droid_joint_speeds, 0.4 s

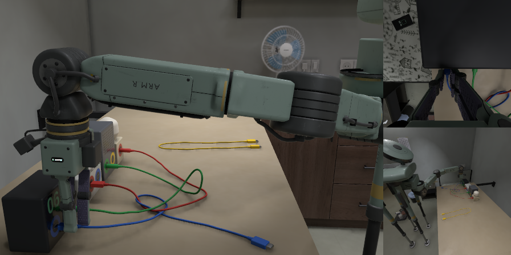R joints -60 104 90 61 78 95 -2, 801 303 51, 4 0 -100, 0 -100 0, 12. Torso joints 561. Base. Camera 561 814 354, 8 -96 -26, -100 -8 0

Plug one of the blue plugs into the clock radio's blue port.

[0.08, -0.01, 0.02, -0.13, 0.01, 0.01, 0.05, 1.00, 0.000, 0.000, 0.000, 0.000]
